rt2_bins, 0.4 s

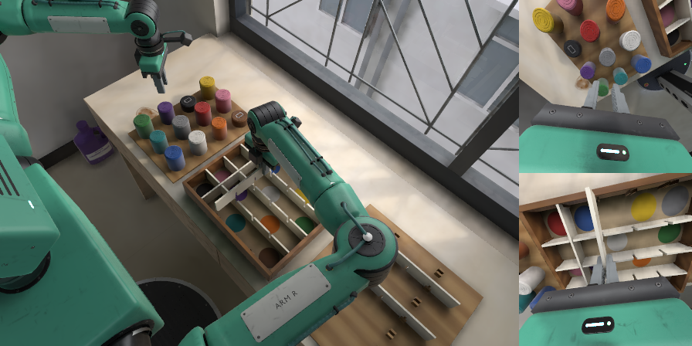R 578 32 111, 0 0 -100, 1 -100 0, 5. L 504 378 228, 0 -1 -100, -71 -71 1, 25. Base. Camera 191 -337 935, 38 38 -85, 73 -68 2

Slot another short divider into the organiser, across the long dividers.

0 128 129 122 129 127 127 255 128 128 128 128 128 128 198 128 128 128
